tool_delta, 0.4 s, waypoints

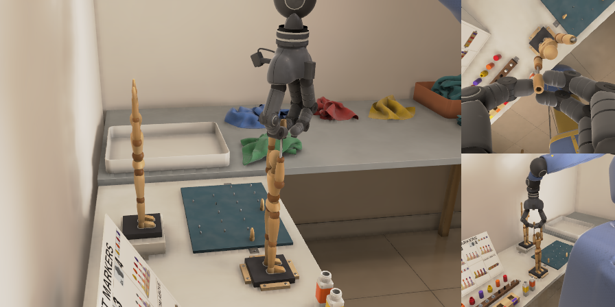R 116 359 954, 0 100 0, 63 0 78, 4, tips 0 -15 158, 15 15 160, -15 8 159. Camera 709, 1 39 92, 100 -2 0

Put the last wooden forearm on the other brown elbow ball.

R499500518500500500496t500502499i500495498m500500500
